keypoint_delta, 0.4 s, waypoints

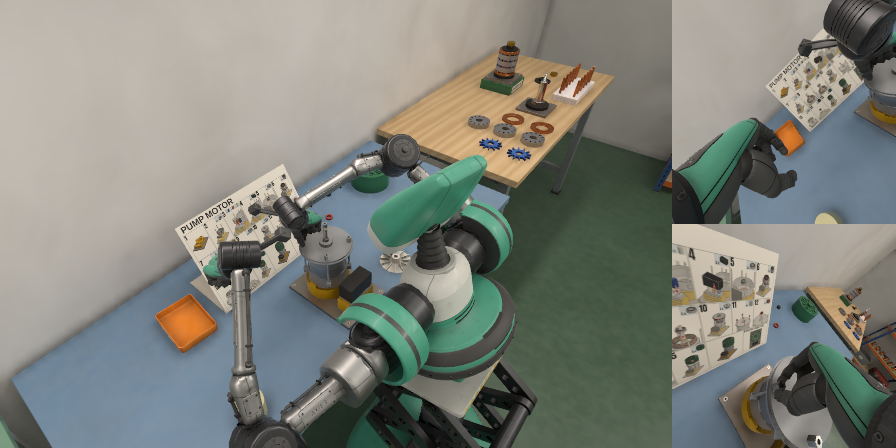R -120 849 888, 0 100 0, 27 0 96, 0, tips 13 36 124, 17 57 125, 7 45 62, -10 43 56, -22 42 51. L -237 724 609, 1 100 0, 63 -1 -78, 14, tips 15 -27 124, 15 -68 126, 6 -44 74, -10 -40 66, -21 -40 59. Base. Camera 1056, -2 66 75, 100 3 0

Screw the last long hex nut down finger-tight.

R500499501497501501501501500t513542475i508462476m500500500r500500500l500500500 L500500501503500496498501503t500500500i500500500m500500499r500500500l500500500 B500500500
